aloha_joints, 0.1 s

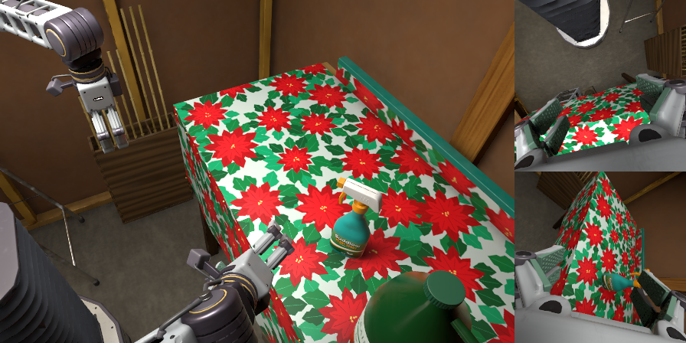R joints -23 123 20 90 -17 49 -109, 663 -359 216, 50 62 -60, 79 -5 60, 112. L joints 126 28 -98 92 122 -98 64, 506 46 233, 0 0 -100, 0 100 0, 112. Torso joints 267. Camera 510 -666 817, 30 59 -75, 90 -44 1
[2.202, 0.484, -1.716, 1.613, 2.131, -1.704, 1.125, 1.00, -0.395, 2.139, 0.353, 1.569, -0.289, 0.849, -1.898, 1.00, 0.267]

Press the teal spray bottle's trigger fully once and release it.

[2.203, 0.483, -1.715, 1.611, 2.132, -1.706, 1.125, 1.00, -0.457, 2.153, 0.372, 1.551, -0.208, 0.717, -1.850, 1.00, 0.266]
